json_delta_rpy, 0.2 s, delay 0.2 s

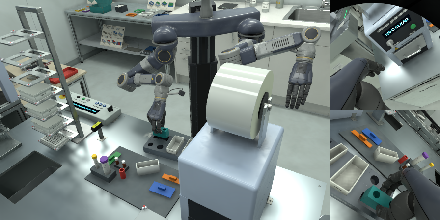R 324 -268 90, 0 -1 -100, 90 -43 1, 23, tips 15 28 124, 24 66 125, 6 66 125, -10 42 56, -22 41 52. L 462 269 304, 0 0 -100, -87 50 0, 96, tips 15 12 123, 21 -106 124, 4 -106 125, -13 -107 122, -28 -104 102. Base. Camera 1340 -207 898, -82 -2 -57, 3 100 -8

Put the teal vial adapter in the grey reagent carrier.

{"right": {"position": {"x": -0.9, "y": -0.2, "z": -1.4}, "grip": 0.08}}
